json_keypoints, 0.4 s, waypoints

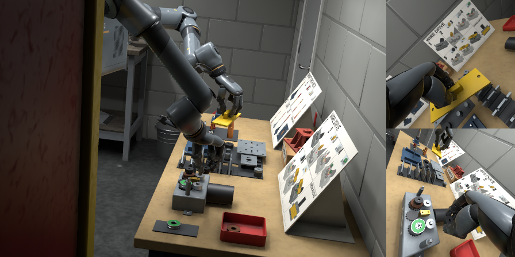R 557 -198 983, 6 11 -99, 46 88 12, 17, tips 16 27 124, 25 61 125, 6 60 124, -13 42 57. L 506 192 1044, 0 -1 -100, -100 5 0, 7, tips 17 -34 123, 24 -57 125, 6 -57 124, -14 -43 56. Base. Camera 928 -1528 1534, -29 91 -30, 94 33 10
{"right": {"points": [549.5, -210.7, 1102.0, 548.6, -214.5, 980.6, 565.9, -181.6, 985.2], "thumb": [16.3, 26.6, 123.7], "index": [24.7, 60.7, 125.0], "middle": [5.6, 60.2, 124.4], "ring": [-13.5, 42.0, 57.3]}, "left": {"points": [506.1, 192.7, 1164.4, 492.9, 192.7, 1044.4, 520.0, 191.4, 1044.5], "thumb": [16.7, -33.6, 122.9], "index": [24.4, -57.4, 124.9], "middle": [5.6, -57.2, 124.4], "ring": [-13.6, -43.3, 55.8]}, "base": [0.0, 0.0, 0.000]}

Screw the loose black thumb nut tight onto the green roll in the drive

{"right": {"points": [495.3, -205.5, 1084.4, 496.5, -202.6, 963.9, 502.2, -181.1, 966.5], "thumb": [18.4, 44.2, 119.1], "index": [23.7, 51.0, 122.0], "middle": [5.6, 53.5, 121.7], "ring": [-13.2, 41.2, 57.9]}, "left": {"points": [506.0, 192.2, 1164.8, 496.5, 192.1, 1044.8, 516.5, 191.2, 1044.9], "thumb": [22.3, -71.6, 102.9], "index": [22.4, -31.6, 111.0], "middle": [5.6, -38.0, 113.4], "ring": [-13.4, -43.4, 55.8]}}
